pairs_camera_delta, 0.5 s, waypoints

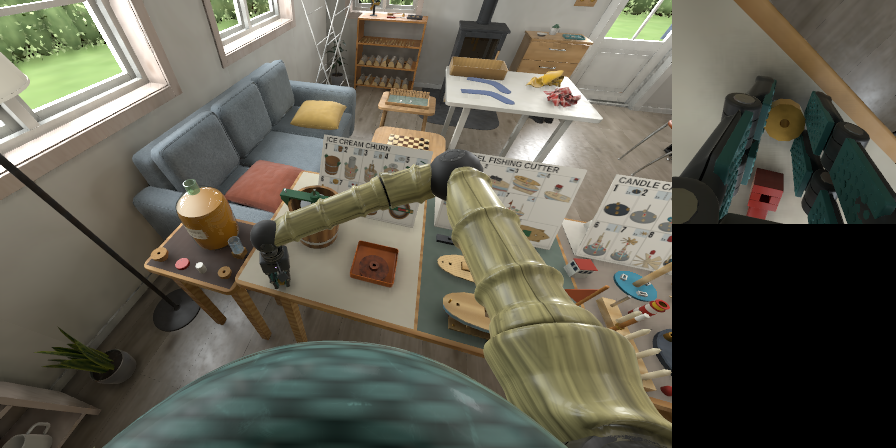R -183 184 838, 0 66 75, -98 15 -13, 24. Base. Head 1 49. Camera 1540, 0 -66 -75

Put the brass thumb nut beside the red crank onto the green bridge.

position x=-2 y=-113 z=-86 rotation rx=+0.3 ry=-8.5 rz=-9.9 grip=-24 | base forward=+0 left=+0 turn_left=+0.0
